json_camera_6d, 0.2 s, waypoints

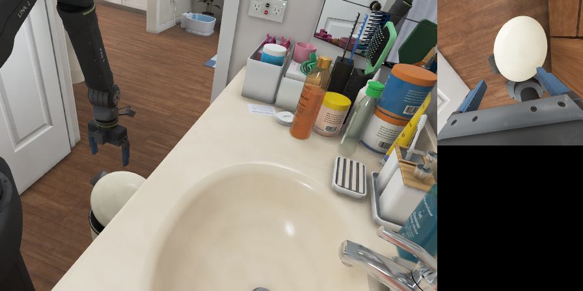R -354 35 1008, -13 80 58, 92 32 -23, 110. Camera 1247, 14 -81 -58
{"arm": {"position": [-0.354, 0.035, 1.008], "rotation": [0.364, -0.505, 0.783, 0.922, 0.316, -0.225], "gripper": 0.110}}

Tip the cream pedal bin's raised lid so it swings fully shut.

{"arm": {"position": [-0.351, 0.017, 0.995], "rotation": [0.364, -0.505, 0.783, 0.922, 0.316, -0.225], "gripper": 0.110}}
